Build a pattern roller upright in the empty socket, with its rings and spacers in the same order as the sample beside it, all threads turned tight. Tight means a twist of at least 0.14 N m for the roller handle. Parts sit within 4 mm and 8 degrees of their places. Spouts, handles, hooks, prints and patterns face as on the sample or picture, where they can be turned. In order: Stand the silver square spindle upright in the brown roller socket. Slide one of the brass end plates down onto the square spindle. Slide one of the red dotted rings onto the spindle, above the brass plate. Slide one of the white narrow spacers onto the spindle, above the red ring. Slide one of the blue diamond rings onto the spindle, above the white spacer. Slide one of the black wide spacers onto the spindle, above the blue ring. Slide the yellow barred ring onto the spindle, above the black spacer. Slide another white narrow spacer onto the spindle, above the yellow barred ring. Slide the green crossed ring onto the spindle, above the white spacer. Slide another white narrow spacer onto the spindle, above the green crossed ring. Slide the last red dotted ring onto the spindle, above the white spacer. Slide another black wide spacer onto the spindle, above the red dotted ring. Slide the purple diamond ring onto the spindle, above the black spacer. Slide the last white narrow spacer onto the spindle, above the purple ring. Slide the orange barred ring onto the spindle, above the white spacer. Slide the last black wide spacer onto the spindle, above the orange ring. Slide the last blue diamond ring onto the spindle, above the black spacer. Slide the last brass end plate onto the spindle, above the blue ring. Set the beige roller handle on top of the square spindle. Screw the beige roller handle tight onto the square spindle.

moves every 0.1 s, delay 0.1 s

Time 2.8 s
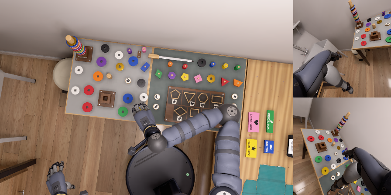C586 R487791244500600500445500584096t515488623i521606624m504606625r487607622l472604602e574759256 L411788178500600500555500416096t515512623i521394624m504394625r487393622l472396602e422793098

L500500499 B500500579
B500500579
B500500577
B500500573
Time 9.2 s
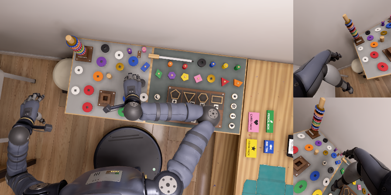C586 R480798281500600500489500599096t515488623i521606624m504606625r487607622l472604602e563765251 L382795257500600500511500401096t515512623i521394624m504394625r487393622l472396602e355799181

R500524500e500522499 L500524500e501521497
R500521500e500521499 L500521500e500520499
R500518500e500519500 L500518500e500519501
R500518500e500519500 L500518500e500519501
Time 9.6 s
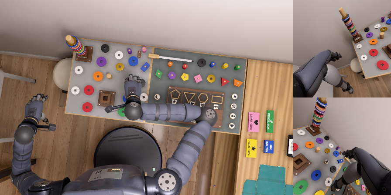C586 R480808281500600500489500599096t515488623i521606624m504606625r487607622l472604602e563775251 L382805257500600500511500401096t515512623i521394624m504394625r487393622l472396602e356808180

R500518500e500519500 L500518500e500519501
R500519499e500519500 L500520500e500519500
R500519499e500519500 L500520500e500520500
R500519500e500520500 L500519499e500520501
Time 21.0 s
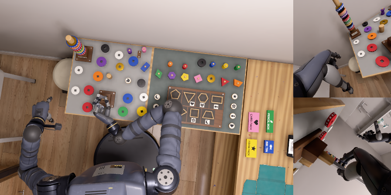C586 R443832273506498600400501506007t515534624i523556625m506556625r490542556l478542551e529801259 L382820257500600500511500401072t515512623i516395624m506456574r490460566l479461560e355825181

R500515500
R500508500
hold
R501501499499500500500
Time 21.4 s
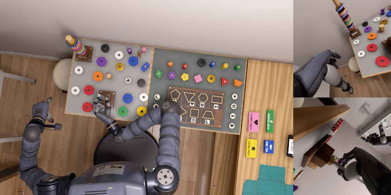C586 R443837273506498600400502506007t515534624i523556625m506556625r490542556l478542551e529803258 L382820257500600500511500401072t515512623i516395624m506456574r490460566l479461560e355825181

hold
Rt500511497i499493498m499494498r500501500 L501501501t500496501i499509501
R501500500t500504499i500498499m500498499 L502505505500501497500t500488501
R501498498t500499500i500501500m500501500r500499500 L505511510500503493500i500508501
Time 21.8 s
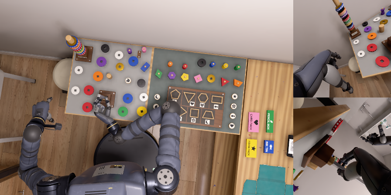C586 R443837273506499600400502506008t515534624i523557626m506556625r490543556l478542551e529803258 L382821258502600500510500401063t515507624i515402625m506456574r490460566l479461560e356826181

R501497489t500498500i500502500m500502500r500499500 L512522516500505490500t500494500i500507500
R502498480500501501500t500497500i500503500m500503500 L520533518500506488500t500495500
R504499475497503506500t500496500i500503500m500504500 L528537512500506487500t500494501i500506501
R507500474494506511500t500488500i500513500m500513500r500500503l500499501e504529479 L534536505500506486500t500497500i500501500
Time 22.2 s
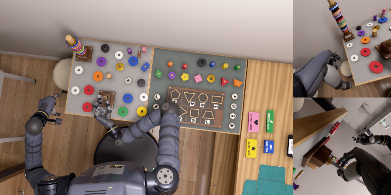C586 R445836265509503600401496510017t515530624i524561626m506561625r490542556l478542551e528807256 L393836265522598498500498400049t515497625i515410626m506456574r490460566l479461560e363831178

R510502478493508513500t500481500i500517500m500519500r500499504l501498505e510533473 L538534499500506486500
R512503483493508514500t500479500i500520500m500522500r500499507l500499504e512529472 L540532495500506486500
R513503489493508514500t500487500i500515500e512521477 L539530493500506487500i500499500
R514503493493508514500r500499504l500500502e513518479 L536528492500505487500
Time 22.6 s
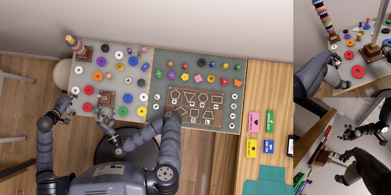C586 R450838258518516597404480521058t515509624i524582626m506583626r490541563l478540556e533820244 L409848264539592495492499400049t515497624i515410625m506456574r490460566l479461560e374837170

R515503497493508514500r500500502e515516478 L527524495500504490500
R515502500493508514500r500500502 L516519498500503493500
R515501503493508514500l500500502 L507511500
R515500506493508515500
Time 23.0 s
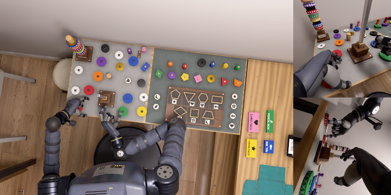C586 R457839258525532592414463536062t515508624i524585626m506585625r490540565l478540557e539825237 L418856262549587493487500401050t515497624i515409625m506456574r490460566l479461560e379839166

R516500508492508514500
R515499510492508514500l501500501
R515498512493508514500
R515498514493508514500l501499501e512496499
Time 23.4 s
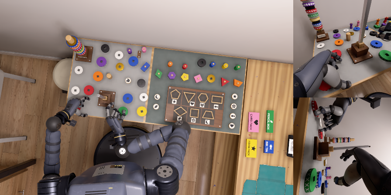C586 R464840262527548583429451551062t515508624i524585626m506585625r490540566l479540559e545825234 L418856262549587494487500401050t515497624i515409625m506456574r490460566l479461560e379839166

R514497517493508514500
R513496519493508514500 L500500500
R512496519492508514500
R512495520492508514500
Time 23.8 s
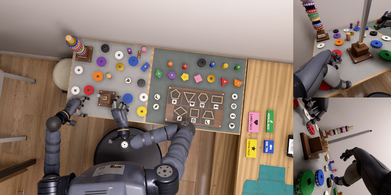C586 R470839270525563573448445565062t515508624i524585626m506585625r490540566l479539560e550823234 L418856262549587494487500401050t515497624i515409625m506456574r490460566l479461560e379839166

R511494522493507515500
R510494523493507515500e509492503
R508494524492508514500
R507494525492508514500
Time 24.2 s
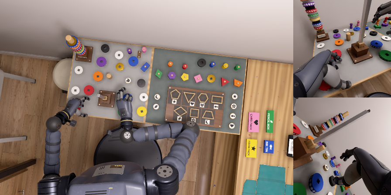C586 R473837280517576562468444577062t515508624i524585626m506585625r490540566l479539560e554820235 L418856262549587494487500401050t515497624i515409625m506456574r490460566l479461560e379839166

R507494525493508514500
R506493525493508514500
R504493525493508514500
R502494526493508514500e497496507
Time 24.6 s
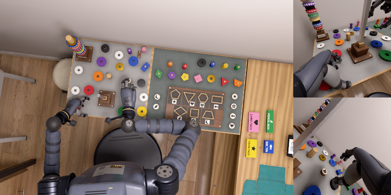C586 R475834290506586551490449586062t515508624i524585626m506585625r490540566l479539560e555819235 L418856262549587494487500401050t515497624i515409625m506456574r490460566l479461560e379839166

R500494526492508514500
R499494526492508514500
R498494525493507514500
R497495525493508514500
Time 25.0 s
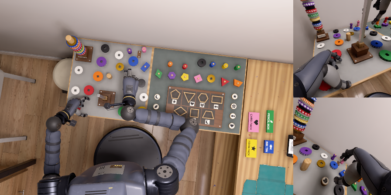C586 R474832301493591540510461591062t515508624i524585626m506585625r490540566l479539560e552818238 L418856262549587494487500401050t515497624i515409625m506456574r490460566l479461560e379839166

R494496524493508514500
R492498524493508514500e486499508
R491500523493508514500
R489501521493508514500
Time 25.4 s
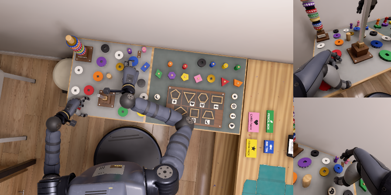C586 R470831312477592531529476593062t515508624i524585626m506585625r490540566l479539560e545818242 L418856262549587494487500401050t515497624i515409625m506456574r490460566l479461560e379838166

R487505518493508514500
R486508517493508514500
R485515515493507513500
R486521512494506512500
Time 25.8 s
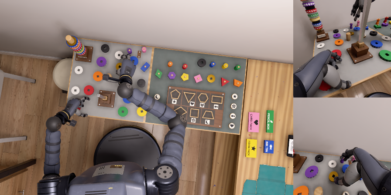C586 R463835319461589524543494590062t515508624i524585626m506585625r490540566l479539560e536821243 L418856262549587494487500401050t515497624i515409625m506456574r490460566l479461560e379838166

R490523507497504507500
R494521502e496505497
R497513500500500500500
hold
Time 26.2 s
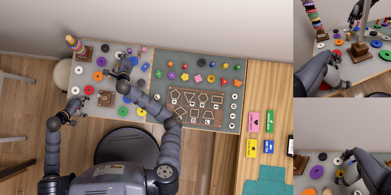C586 R460844321456587523546500589062t515508624i524585626m506585625r490540566l479539560e533823241 L418857262549587494487500401050t515497624i515409625m506456574r490460566l479461560e379839166

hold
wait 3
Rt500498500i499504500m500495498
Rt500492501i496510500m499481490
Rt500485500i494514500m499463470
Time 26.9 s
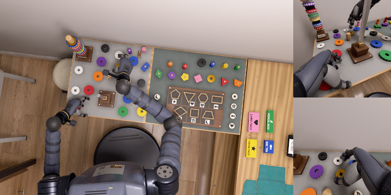C586 R460844321456587523546500589063t515507624i523588626m506582624r490540566l479539560e533823241 L418856262549587494487500401050t515497624i515409625m506456574r490460566l479461560e379839166

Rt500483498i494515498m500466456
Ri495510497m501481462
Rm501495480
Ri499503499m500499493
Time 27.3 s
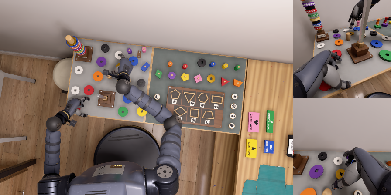C586 R460844321457587523546500589069t515490623i516602625m506544578r490540566l479539560e533823241 L418856262549587494487500401050t515497624i515409625m506456574r490460566l479461560e379839166

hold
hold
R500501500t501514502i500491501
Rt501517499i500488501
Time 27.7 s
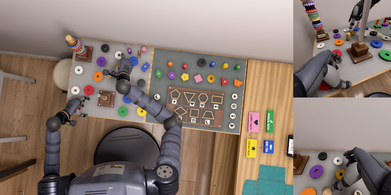C586 R460844321456587523546500589071t515489623i515605624m506544574r490540566l479539560e533823241 L418856262549587494487500401050t515497624i515409625m506456574r490460566l479461560e379839166

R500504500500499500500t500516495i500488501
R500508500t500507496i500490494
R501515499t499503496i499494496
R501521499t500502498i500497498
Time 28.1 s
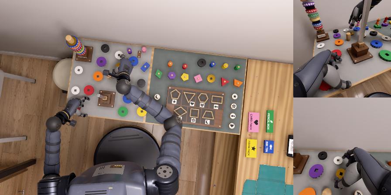C586 R460846321456587522545500589044t515507620i515587623m506544574r490540566l479539560e533824240 L418856262549587494487500401050t515497624i515409625m506456574r490460566l479461560e379839166

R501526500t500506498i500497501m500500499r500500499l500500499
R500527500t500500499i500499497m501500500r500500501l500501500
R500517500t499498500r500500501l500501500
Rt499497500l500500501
